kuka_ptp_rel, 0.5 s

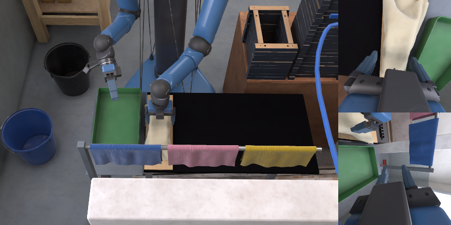R joints 16 -21 136 33 -58 -123, 473 -223 234, 88 23 -42, 41 11 91, 40. L joints -32 22 85 -1 -106 30, 497 -40 92, 2 0 -100, -2 -100 0, 94. Torso joints 555. Base. Camera 1361 -18 1542, -53 1 -85, 0 100 1

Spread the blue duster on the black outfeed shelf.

R: PTP_REL {A1 0.08, A2 0.08, A3 -0.11, A4 0.08, A5 -0.04, A6 -0.06}
L: PTP_REL {A1 1.10, A2 -6.33, A3 11.58, A4 -3.50, A5 -0.01, A6 -8.54}
